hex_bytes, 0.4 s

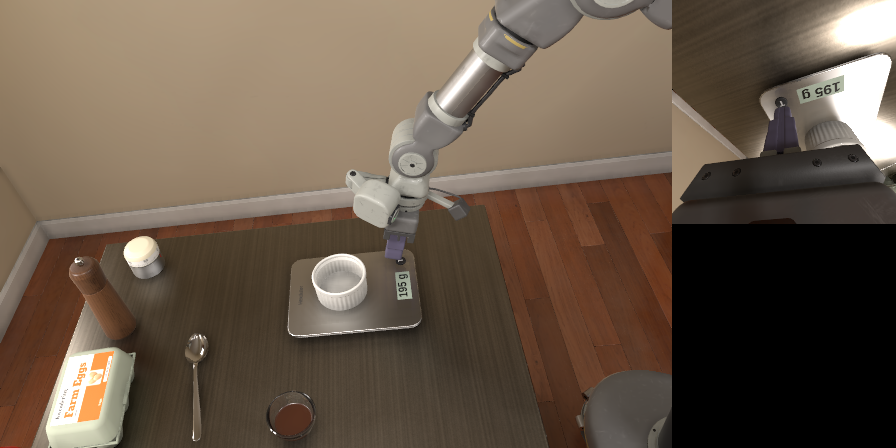R -8 768 725, -21 98 2, -14 0 -99, 0. Camera 814, -10 69 72, 99 14 0

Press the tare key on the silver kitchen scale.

8DD80143D8087F07FD9A2
